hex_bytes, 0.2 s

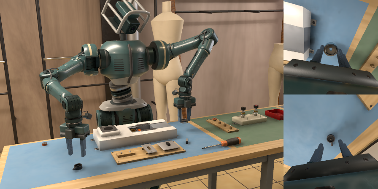R -281 486 1075, 1 100 -1, 95 -1 -32, 50. L 217 491 1480, -2 100 1, 94 1 34, 43. Base. Camera 556, -1 23 97, 100 3 0

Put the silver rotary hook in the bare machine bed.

8008008008008008008C88057FF620800800800B01800800800
